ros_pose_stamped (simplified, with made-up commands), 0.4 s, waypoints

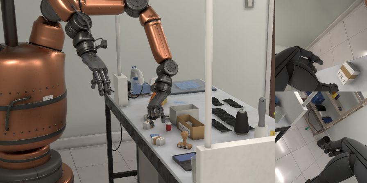R 539 100 303, 0 0 -100, 100 0 0, 81, tips 13 -10 103, 18 89 104, 3 90 105, -11 90 102. L 386 416 87, 24 7 -97, -29 96 -1, 32, tips 12 -9 104, 12 -70 105, 5 -37 62, -8 -34 55. Camera 1776 -522 656, -82 50 -26, 53 85 -3
right_pose: {position: {x: 0.5387, y: 0.1001, z: 0.3026}, orientation: {x: 0.707, y: 0.707, z: 0.000, w: 0.000}}
right_gripper: {position: 0.0806}
right_thumb: {thumb_x: 0.0125, thumb_y: -0.0103, thumb_z: 0.1033}
right_index: {index_x: 0.0178, index_y: 0.0890, index_z: 0.1043}
right_middle: {middle_x: 0.0033, middle_y: 0.0896, middle_z: 0.1053}
right_ring: {ring_x: -0.0106, ring_y: 0.0899, ring_z: 0.1022}
left_pose: {position: {x: 0.3862, y: 0.4159, z: 0.0871}, orientation: {x: -0.146, y: 0.981, z: 0.014, w: 0.126}}
left_gripper: {position: 0.0320}
left_thumb: {thumb_x: 0.0122, thumb_y: -0.0087, thumb_z: 0.1044}
left_index: {index_x: 0.0125, index_y: -0.0699, index_z: 0.1050}
left_middle: {middle_x: 0.0049, middle_y: -0.0366, middle_z: 0.0623}
left_ring: {ring_x: -0.0085, ring_y: -0.0340, ring_z: 0.0553}

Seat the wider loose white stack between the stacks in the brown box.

right_pose: {position: {x: 0.5386, y: 0.1005, z: 0.3025}, orientation: {x: 0.707, y: 0.707, z: 0.000, w: 0.000}}
left_pose: {position: {x: 0.3895, y: 0.4135, z: 0.0236}, orientation: {x: -0.142, y: 0.982, z: 0.014, w: 0.126}}
left_gripper: {position: 0.0314}
left_thumb: {thumb_x: 0.0123, thumb_y: -0.0087, thumb_z: 0.1044}
left_index: {index_x: 0.0124, index_y: -0.0701, index_z: 0.1050}
left_middle: {middle_x: 0.0049, middle_y: -0.0366, middle_z: 0.0624}
left_ring: {ring_x: -0.0085, ring_y: -0.0340, ring_z: 0.0554}
